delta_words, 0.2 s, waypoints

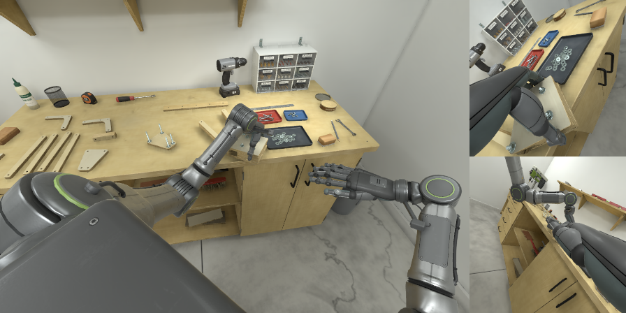R 331 573 384, -35 91 21, -78 -41 46, 26, tips 66 123 89, 30 164 123, 5 170 132, -20 166 123, -47 145 104. L 89 601 676, 0 100 0, -39 0 -92, 114, tips 19 15 145, 25 -129 145, 5 -126 149, -15 -126 144, -34 -124 122. Camera 1545, 0 70 72, 100 0 0

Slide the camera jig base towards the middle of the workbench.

R right 0 close 1i500501499m500500500r500500500l500500500 L left 4 down 1 away 5 ccw 1 close 5t498489502i500508503m500506501r500503501l500502501
